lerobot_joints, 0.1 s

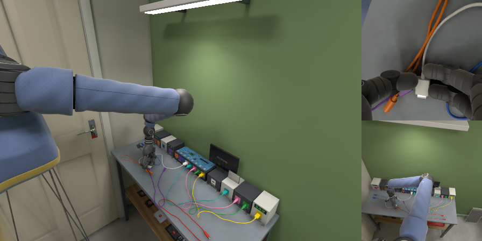R joints 78 19 -114 91 -69 -3 141, 646 -57 6, -19 -7 -98, 92 35 -20, 9, tips 0 -17 157, 15 10 161, -15 20 159. Torso joints 891. Base. Camera 37 -882 814, 69 60 -41, 66 -75 1
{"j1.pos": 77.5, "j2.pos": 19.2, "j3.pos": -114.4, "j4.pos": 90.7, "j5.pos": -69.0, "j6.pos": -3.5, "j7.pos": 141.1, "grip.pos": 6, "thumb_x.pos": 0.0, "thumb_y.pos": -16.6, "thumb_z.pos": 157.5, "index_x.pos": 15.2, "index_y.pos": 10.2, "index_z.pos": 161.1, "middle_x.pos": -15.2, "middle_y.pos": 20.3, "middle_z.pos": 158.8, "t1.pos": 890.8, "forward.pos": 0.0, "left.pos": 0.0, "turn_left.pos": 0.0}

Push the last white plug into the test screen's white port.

{"j1.pos": 77.6, "j2.pos": 19.3, "j3.pos": -114.2, "j4.pos": 90.7, "j5.pos": -69.4, "j6.pos": -2.9, "j7.pos": 141.1, "grip.pos": 0, "thumb_x.pos": 0.0, "thumb_y.pos": 1.7, "thumb_z.pos": 146.1, "index_x.pos": 15.2, "index_y.pos": -7.4, "index_z.pos": 149.7, "middle_x.pos": -15.2, "middle_y.pos": 3.3, "middle_z.pos": 151.5, "t1.pos": 890.6, "forward.pos": 0.1, "left.pos": 0.0, "turn_left.pos": 0.0}
